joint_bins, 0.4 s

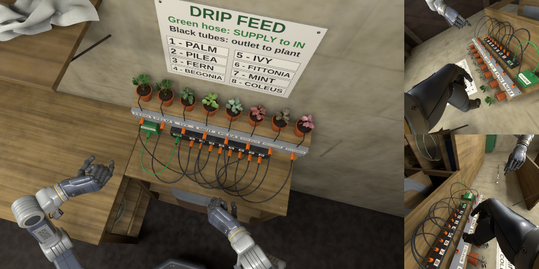R joints 20 69 -23 111 59 -100 -54, 501 -87 1013, 79 1 -61, 0 100 1, 32, tips 15 14 124, 15 79 126, 6 44 74, -10 40 66, -21 39 59. L joints 59 75 -17 95 93 -86 -92, 512 324 1122, 97 0 -26, -1 100 -1, 32, tips 15 -14 124, 15 -79 125, 6 -44 74, -10 -40 66, -22 -39 60. Torso joints 378. Base. Camera 345 -47 1985, 36 9 -93, 25 -97 1

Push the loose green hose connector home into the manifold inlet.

144 130 130 126 144 127 121 84 128 128 128 128 128 128 128 128 128 128 128 128 128 128 128 128 129 128 128 128 128 128 85 128 128 128 128 128 128 128 128 128 128 128 128 128 128 128 127 128 128 128
